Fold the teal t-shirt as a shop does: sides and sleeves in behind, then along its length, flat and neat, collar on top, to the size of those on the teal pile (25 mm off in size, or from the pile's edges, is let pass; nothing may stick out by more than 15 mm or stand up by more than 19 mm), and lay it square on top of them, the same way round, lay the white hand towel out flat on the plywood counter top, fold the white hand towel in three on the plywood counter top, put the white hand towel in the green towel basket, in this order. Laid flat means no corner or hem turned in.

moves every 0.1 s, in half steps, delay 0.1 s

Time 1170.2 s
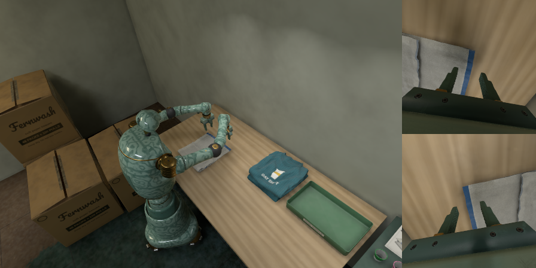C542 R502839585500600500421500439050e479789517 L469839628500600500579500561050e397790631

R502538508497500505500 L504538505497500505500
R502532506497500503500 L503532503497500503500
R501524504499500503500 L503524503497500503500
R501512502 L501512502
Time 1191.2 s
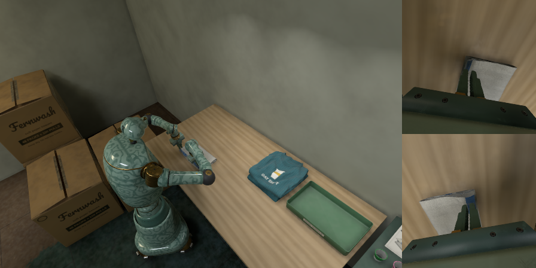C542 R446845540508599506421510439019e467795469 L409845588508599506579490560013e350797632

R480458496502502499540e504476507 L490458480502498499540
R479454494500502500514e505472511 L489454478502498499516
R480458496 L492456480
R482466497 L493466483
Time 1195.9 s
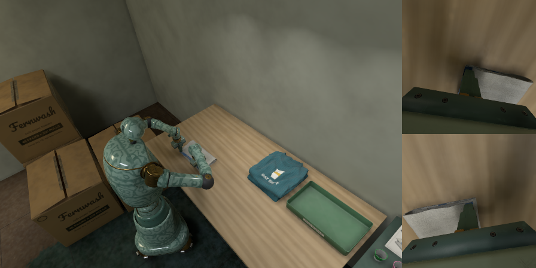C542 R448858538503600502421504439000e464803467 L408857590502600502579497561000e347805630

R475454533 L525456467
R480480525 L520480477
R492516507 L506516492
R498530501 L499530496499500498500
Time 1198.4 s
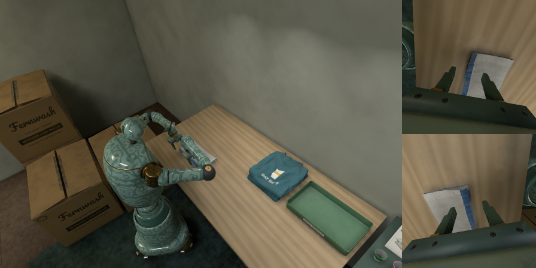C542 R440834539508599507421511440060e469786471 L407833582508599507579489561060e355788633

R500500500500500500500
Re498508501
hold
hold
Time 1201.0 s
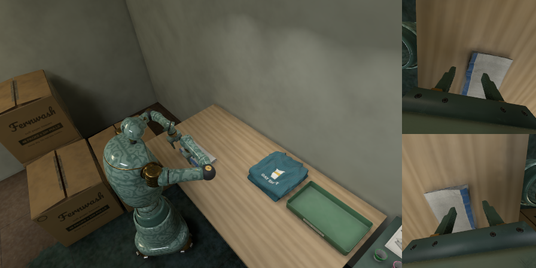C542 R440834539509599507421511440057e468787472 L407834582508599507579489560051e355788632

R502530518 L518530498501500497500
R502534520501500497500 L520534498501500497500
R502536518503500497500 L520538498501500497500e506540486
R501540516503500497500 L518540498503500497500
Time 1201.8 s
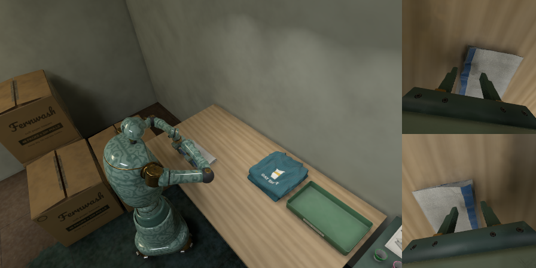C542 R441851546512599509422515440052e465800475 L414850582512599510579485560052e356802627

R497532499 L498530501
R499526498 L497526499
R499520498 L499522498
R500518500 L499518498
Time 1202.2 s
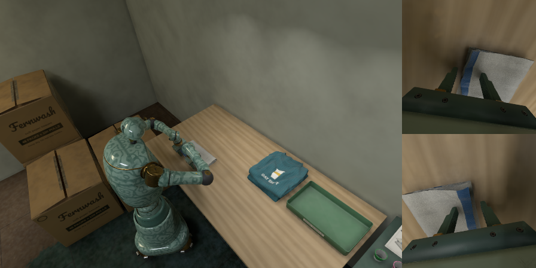C542 R441857546512599509422515440052e463804475 L414857582512599510578485560052e355807626

L500508500
hold
hold
hold
R500502500500500500497 L501502502500502500497
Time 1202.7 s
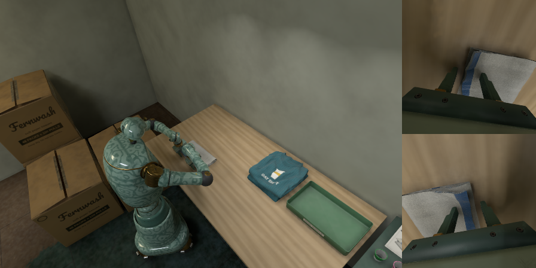C542 R441858546512599509422516440052e463805475 L414858582512599510578484560052e355807626

R503504501
R503502501502500499500e497510497 L501502502499500498497
R503500501501500497497 L503502501
R503502501501500497500 L503502501501500497497
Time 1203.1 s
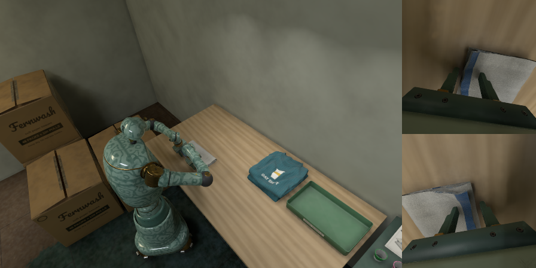C542 R442859546514599510422517440046e463806474 L415858582513599510579484560046e354808626

R503502501501500497497 L503500503503500497500
R503502501501500497500 L503500501501500497497
R501502502501500497497 L503502501501500497500
R501502502501500497500 L503502501503500497497
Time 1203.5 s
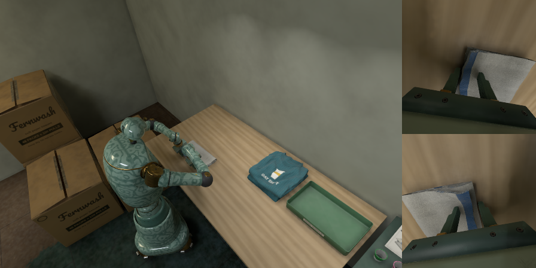C542 R442859547516598512422520440040e462806474 L415858583516598511578481559040e354808626

R503502501503500497497 L503500501
L503500501501500497497
R503502501501500497497 L503500503503500497500
R503502503503500497500 L503502503503500497497
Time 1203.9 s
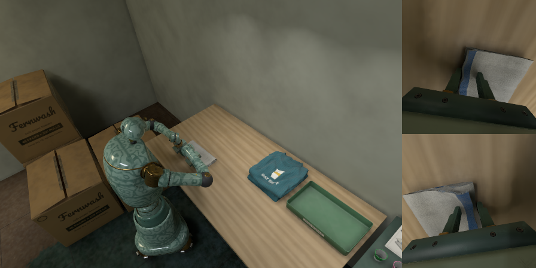C542 R443859547518597514423522440035e462807474 L416858583518597513578478559035e354808626

R503500501503500497497 L503502501501500497500
R503502503 L503500501501500497497
R503502503500500500497 L503500503
L503500501500500500497
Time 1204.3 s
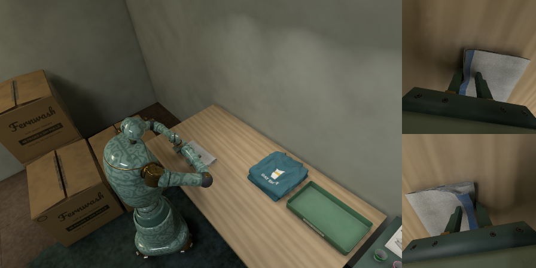C542 R444859548519597515423524441031e462807474 L416858584519597515577476559029e354809626

R503500501500500500497 L503500501
R503500501 L503500501500500500497
R503500501500500500497 L503500503
R503500503 L503500503500500500497
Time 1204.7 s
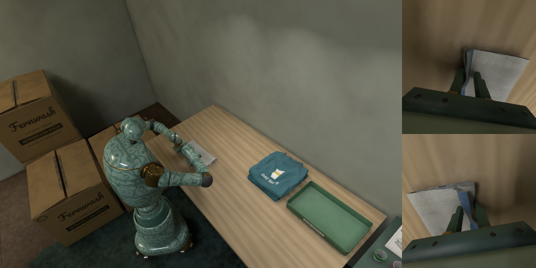C542 R444858548519597515423525441026e462807474 L417858584519597515577476559024e354808626

R503502501498500501497
R503502501 L503500501500500500497
R503500501500500500497 L505500503
R503500501 L505500503500500500497
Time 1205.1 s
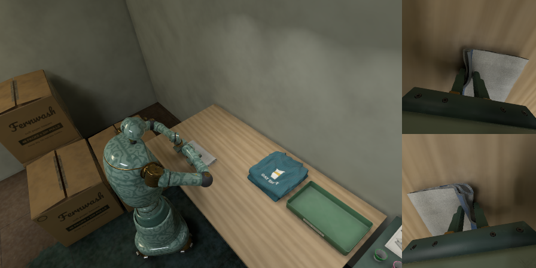C542 R445858549519597515423525441021e462807474 L418858585519597515577476559020e354808626

R503500501500500500497
L503500501500500500497
R501502502500500500497
L501500502500500500497
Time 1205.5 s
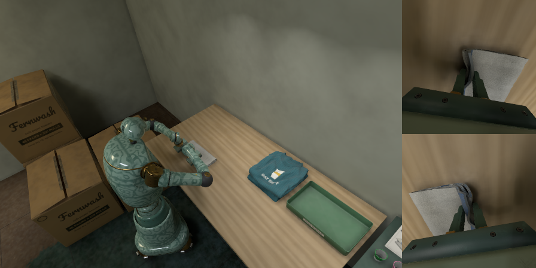C542 R445858549520597515423525441018e462807474 L418858585519597514577476559017e354808626

R500502500498500501497
L501500502500500500497
R500502500500500500497
L500502500500500500497
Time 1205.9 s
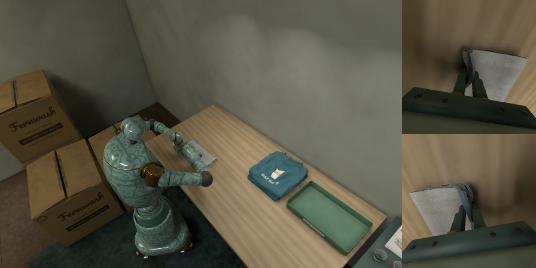C542 R445858549520597515423525441015e462806474 L418857585519597514577476558015e354808626

R499502498501500502497
L501502502500498500497
R499502498498500501497
L500500500500500500497
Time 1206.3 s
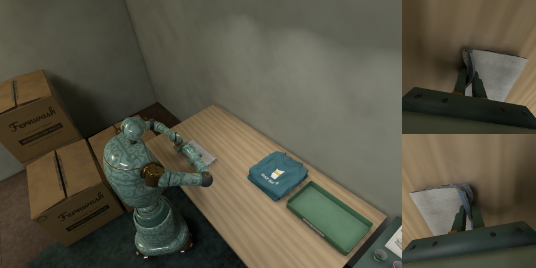C542 R445858549519597515423524441013e462806474 L418857585519597514577476559014e354808626

R500502500500500500497
L501502502500500500497
R499502498500500500497
R499502498498500501492 L499502503503500501495
hold
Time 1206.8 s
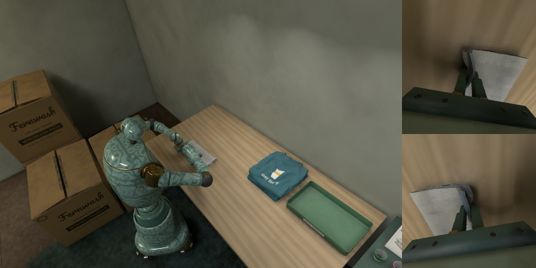C542 R445858549519597515423525441009e462806474 L418857585520597514577476559011e354808626

R499502498498500501497
R497500499 L501502502
L501500502501498502496
hold
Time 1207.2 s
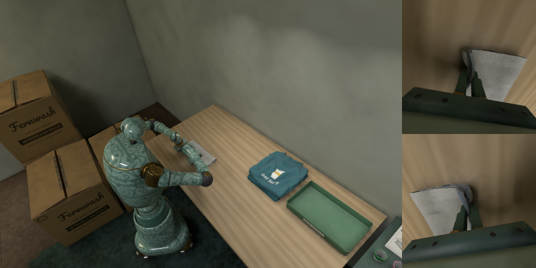C542 R445858549519597515423524441009e462806475 L418857585519597515577476559010e355808626

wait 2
L498504501500500500497
hold
L496504501501500502497
hold
L498504501501500502497
hold
L498504501500500500497
L498504501500500500497
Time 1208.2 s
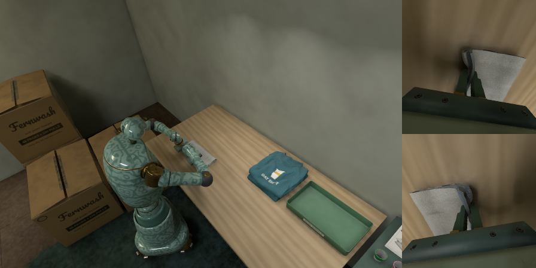C542 R445858549519597514423524441009e462806475 L418857585519597515577476559009e355807626

L498504501501500502497
hold
L498504501500500500497
L498504501500500500497
L498504501501500502497
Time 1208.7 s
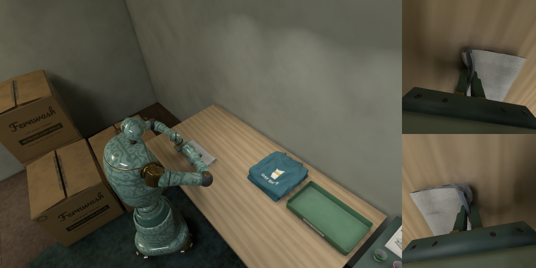C542 R445858549519597514423524441009e462806475 L418857585519597515577476559009e355808626

hold
L498504501500500500497
L496504501500500500497
L496504501501500502497
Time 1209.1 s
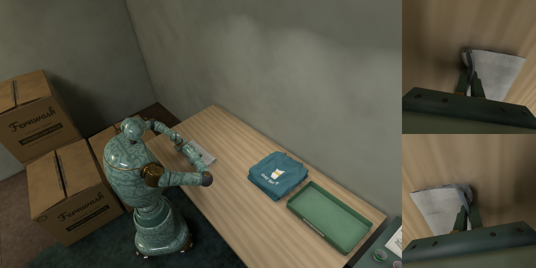C542 R445858549519597514423524441009e462806475 L418857585519597515577475559009e355808626

hold
hold
R504490501 L504492505500500500500
R509478503 L509482508
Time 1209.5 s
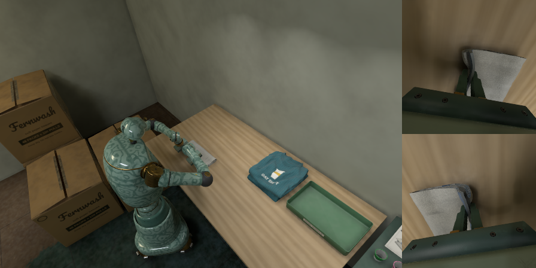C542 R445858549519597514423524441009e463806475 L419857585519597515577476559009e355807626

R513468507501502497500 L511472509500502500500e506490500
R515462508 L515464508502502499500
R514454506 L517458507501502497497
R517450507501502497500 L518452509
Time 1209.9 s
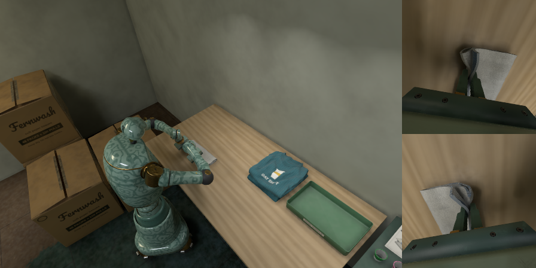C542 R448850550520597515423525442009e465800476 L421850587520597515578475558008e357803626

R515444508 L516446512502502499500
R515440508501502497500 L516442510501502497500
R514436506 L515438508501502497500
R514432504501502497500 L514434506501502497500
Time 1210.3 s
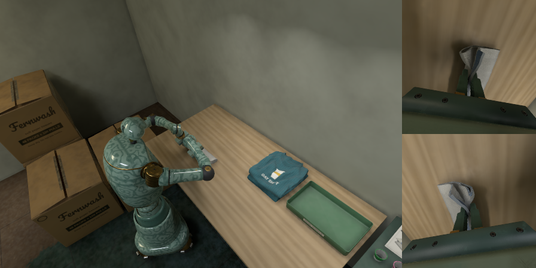C542 R451838552521596516422527443009e467791477 L425838589522596515578474557007e360794628

R515430500503502497500e507458502 L514430504503502497500
R514428498503502495500e507458496 L515428500505500494500
R516426491505500494500 L517428493505500494500
R519426486504500492500 L517426488505500494500
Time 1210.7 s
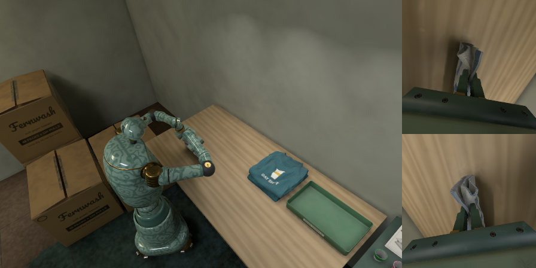C542 R455822552524595517422530445009e469781476 L429823589525595517578470555007e364783628

R520428483 L518428484505500494500e526448488
R517432482503500495500 L517432482505500494500e523452487
R517436480503500495500 L516436483505500496500e524450482
R514442479503500495500 L514440483503500497500
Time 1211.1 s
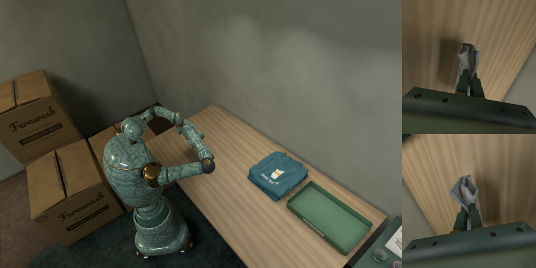C542 R459807548528594520424534445009e469771472 L433807586528594520577466554007e369771625

R513448481503500495500 L511446482503500497500
R510456486 L510456484503500497500
R506474492 L506476492
hold
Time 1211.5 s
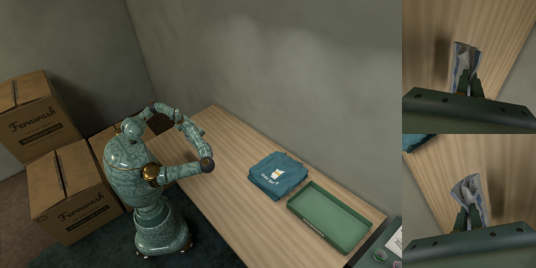C542 R461796545530593522424537446009e469765468 L435796582530593522576463554007e372764622

hold
hold
hold
hold
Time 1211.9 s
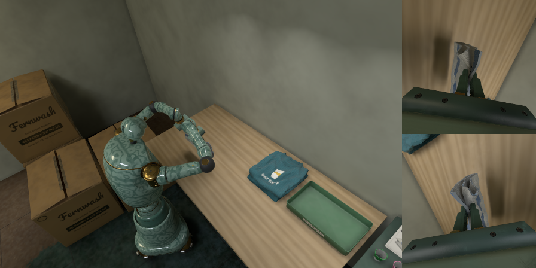C542 R462796545530593521424537446009e469765468 L435796582530593521576463554007e372764622

hold
hold
hold
hold
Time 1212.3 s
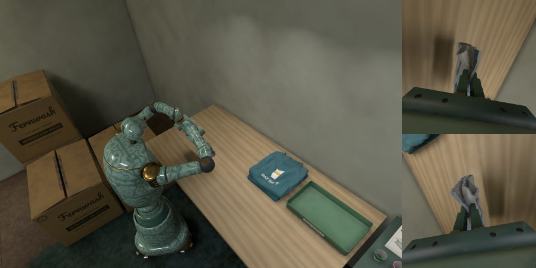C542 R462796545530593521424537446009e469765468 L435796582530593521576463554007e372764622

hold
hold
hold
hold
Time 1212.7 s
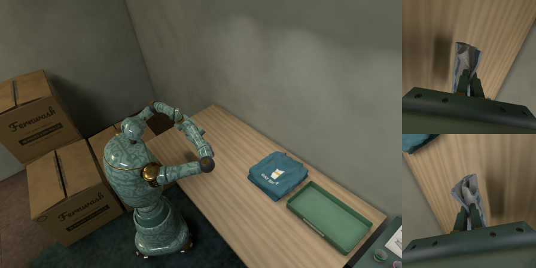C542 R461796545530593521424537446009e469765468 L435796582530593521576463554007e372764622

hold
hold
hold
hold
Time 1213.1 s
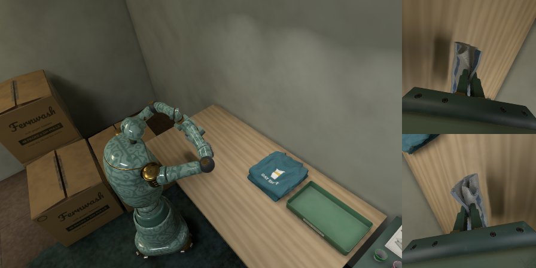C542 R461796545530593521424537446009e469765468 L435796582530593521576463554007e372764622

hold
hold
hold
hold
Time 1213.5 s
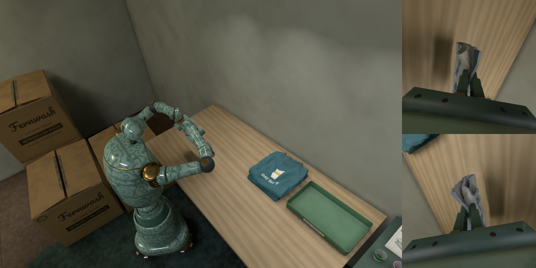C542 R461796545530593521424537446009e469765468 L435796582530593521576463554007e372764622

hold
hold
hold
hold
